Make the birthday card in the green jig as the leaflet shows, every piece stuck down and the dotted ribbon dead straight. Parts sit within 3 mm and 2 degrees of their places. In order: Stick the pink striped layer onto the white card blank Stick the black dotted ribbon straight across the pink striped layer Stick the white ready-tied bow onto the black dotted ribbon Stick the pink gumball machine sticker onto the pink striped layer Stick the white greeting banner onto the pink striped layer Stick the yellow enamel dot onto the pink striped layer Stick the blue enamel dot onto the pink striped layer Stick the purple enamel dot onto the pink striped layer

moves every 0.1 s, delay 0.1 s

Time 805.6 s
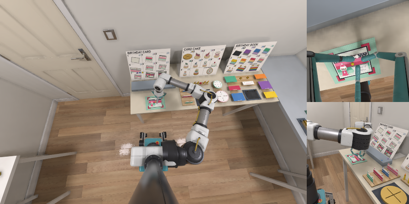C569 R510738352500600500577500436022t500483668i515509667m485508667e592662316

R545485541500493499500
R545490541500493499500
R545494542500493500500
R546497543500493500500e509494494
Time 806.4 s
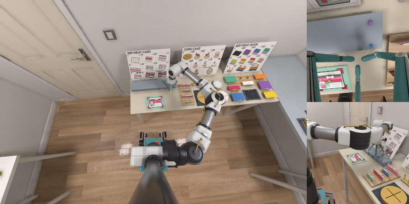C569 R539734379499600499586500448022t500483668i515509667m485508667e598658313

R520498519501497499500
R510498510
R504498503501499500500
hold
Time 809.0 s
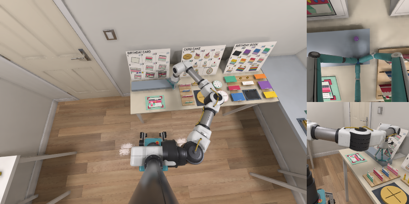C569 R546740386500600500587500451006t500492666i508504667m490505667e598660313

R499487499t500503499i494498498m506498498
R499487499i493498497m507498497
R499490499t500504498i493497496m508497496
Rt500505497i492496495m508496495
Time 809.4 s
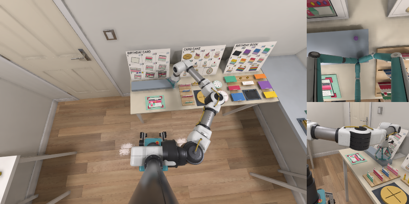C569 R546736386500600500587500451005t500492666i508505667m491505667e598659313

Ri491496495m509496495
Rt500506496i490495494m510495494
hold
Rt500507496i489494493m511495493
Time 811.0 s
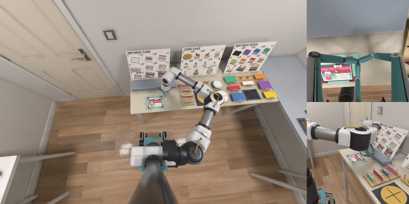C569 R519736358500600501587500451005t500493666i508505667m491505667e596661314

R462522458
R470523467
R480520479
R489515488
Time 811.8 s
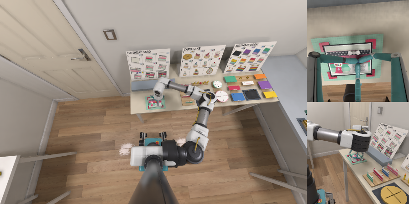C569 R506747344500600500587500451005t500493666i508505667m491505667e590666317

hold
R499500499
R499502500
R499503500
R499504499
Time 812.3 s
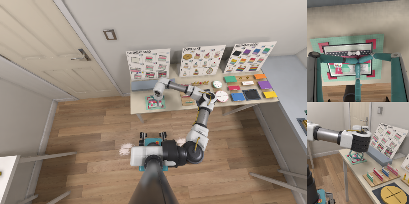C569 R506747344500600500587500451005t500493666i508505667m491505667e590667317

R499503499
R499503499
Rt500508496m515494492
hold
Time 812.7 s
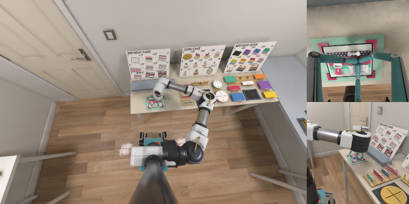C569 R506748344500600500587500451005t500493666i508505667m491505667e590667317

hold
R499501499t500504498i492496496m508497496
R499499499t500500499i499500500m501500500
Rt500499500i501500500m499500500
R499498499t500498500i502501500m498501500
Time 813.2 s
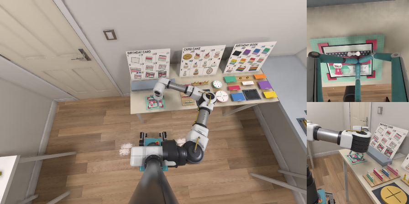C569 R506748344500600500587500451006t500493665i508505667m491505667e590667317

Rt500497500
Rt500498500
hold
Rt500499501i501501500
Rt500498501
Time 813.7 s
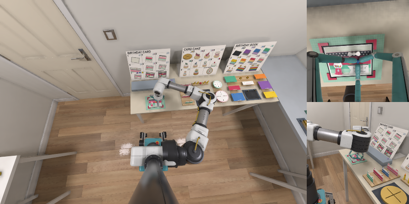C569 R506748344500600500587500451012t500489666i511507667m489506667e590667317

Rt500498501
R499497499t500499501
R499495499t500499501
R501490502
R503484505
R509479515t500495500i504502500m496502500
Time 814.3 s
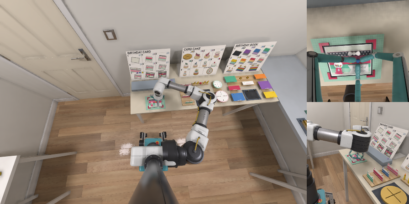C569 R506746344500600500587500451013t500487667i511507667m489506667e591666317

R517478526
R525478538
R531478546
R535479552
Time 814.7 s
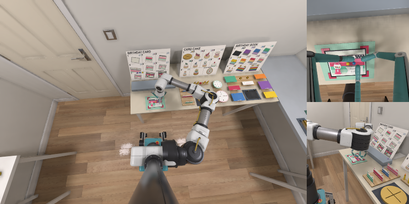C569 R512739353500600500587500451022t500483667i515509667m485508667e593662316

R536482555
R538487557
R538492557
R537495556
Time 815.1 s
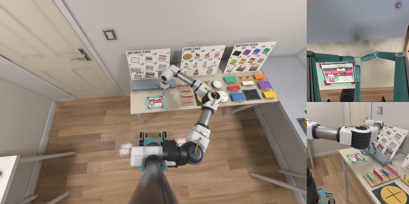C569 R524734371500600499587500451022t500483667i515509667m485508667e594659316

R536497555
R536498555
R537498555
R533498550
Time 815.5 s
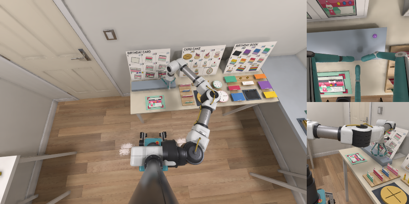C569 R536734389499600499587500451022t500483667i515509667m485508667e589659318

R526498539
R517499525
hold
hold
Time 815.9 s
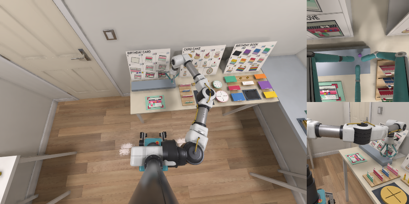C569 R544734401499600499587500451022t500483667i515509667m485508667e583658321

hold
hold
hold
R499502499
R499506500
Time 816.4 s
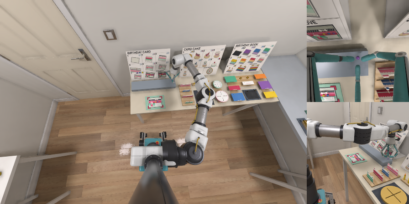C569 R545734402500600500587500451022t500483667i515509667m485508667e583658321

R499511500
R500514500
R500513499
R499511499
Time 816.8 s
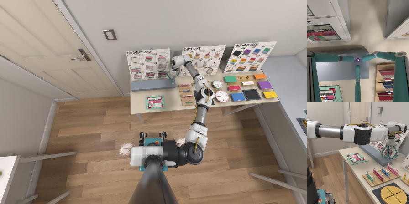C569 R545738402500600500587500451022t500483667i515509667m485508667e583660321

R499507499
hold
hold
Rt500502501i498499500m502499500
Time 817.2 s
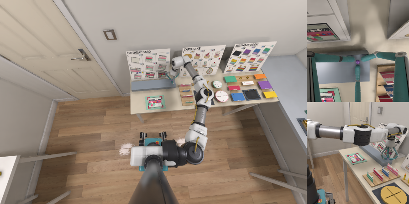C569 R545740402500600500587500451021t500483667i515509667m485508667e583661321

Rt500504501i496497500m504498500
hold
Rt500504501i496498500m504498500
Rt500504501i496498500m504498500
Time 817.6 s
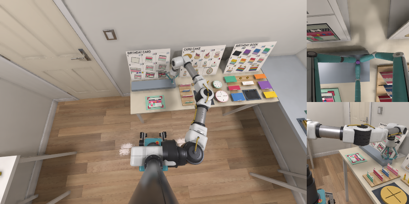C569 R545740403500600500587500451012t500488667i511506667m489506667e583661321

Rt500504501i496498500m500500501
Rt500504501i496498500
R500499499t500501499i498499498m503498498
R500497498t500502498i496497497m507496497
R500493498t500503498i495497497
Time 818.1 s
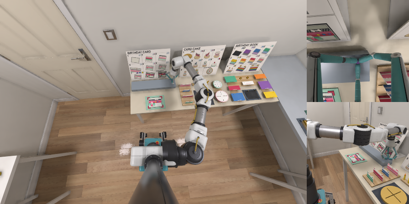C569 R545740402500600500587500451007t500492666i508504667m490505667e583661321

R499489499
R499487499m506497497
R498487499t500504498i493497497m507497496
R499490498i493497496m508497496
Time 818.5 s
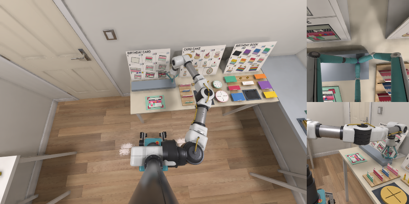C569 R545737402500600500587500451005t500492666i508504667m490505668e583659321

Rt500505497i492497495m509496495
hold
R499497499t500506497i490496495m510495494
Ri490495494m511495493
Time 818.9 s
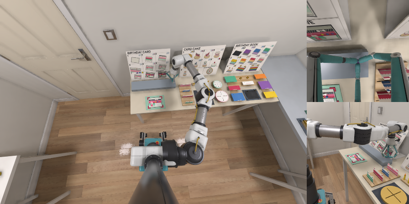C569 R545735402500600500587500451005t500493666i508504667m490505668e583659321

R499498499t500507496i489495493m512494493
hold
R498499498t500508495i487494492m514493491
R495499491
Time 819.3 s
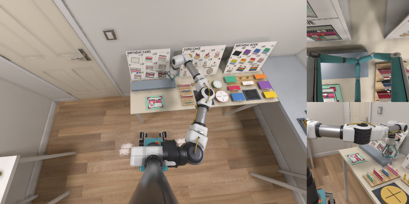C569 R545735402500600500587500451005t500493666i508504667m490505668e583659321

R490499482
R482499467
R474498454t500509495i486493492m515493491
R468498444
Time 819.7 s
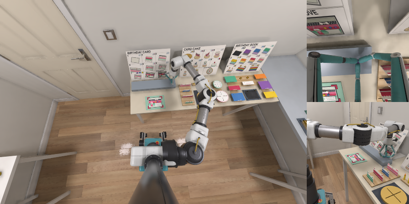C569 R540735394500600501587500451005t500493666i508504667m490505667e588659318

R465498438e522500488
R464499436
R463500434
R462503433
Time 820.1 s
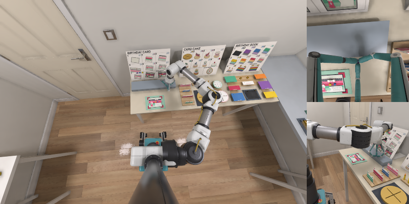C569 R529735375500600501587500451005t500493666i508504667m490505668e595659315

R462507432
R462513434
R465518438
R471522448
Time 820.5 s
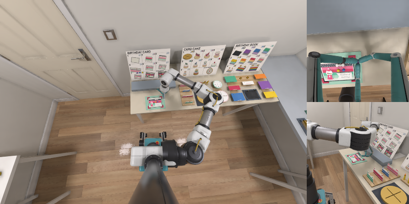C569 R517739354500600501587500451005t500493666i508504667m490505667e596662314

R478522460
R486519475i485494491m515493490
R492514487
R497509495
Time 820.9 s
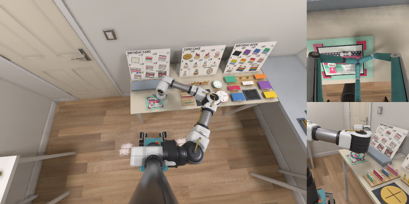C569 R512745344500600500587500451005t500493666i508505667m490505667e595666314

hold
hold
hold
hold
R499500499
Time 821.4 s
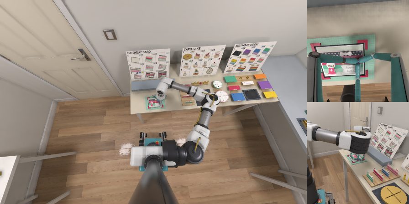C569 R512747344500600500587500451005t500493666i508505667m490505667e595666314

R498501499
R498503499
R498504499
R499504499t500508496m516494490
hold
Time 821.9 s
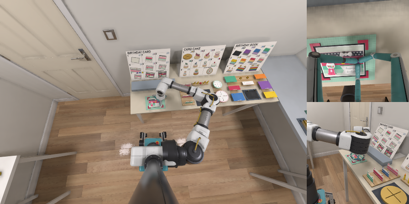C569 R511748344500600500587500451005t500493666i508505667m490506667e595667314

hold
R499501499t500506497i489496493m512495493
R500499500t500502499i496498498m504498498
Rt500499500i500500501m500500501
R499498500t500498500i501501500m499501500
